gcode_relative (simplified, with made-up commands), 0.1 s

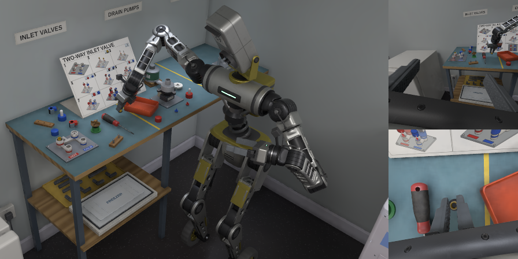R 256 -517 52, 8 -43 -90, -98 -19 0, 13. L 388 229 304, 28 -96 -7, -91 -25 -34, 110. Base. Camera 1414 821 1154, -66 -50 -57, -65 76 8

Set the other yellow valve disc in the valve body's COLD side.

T1 G91 G1 X19.5 Y3.2 Z12.1 A0.3 B0.1 C3.8 S2.9
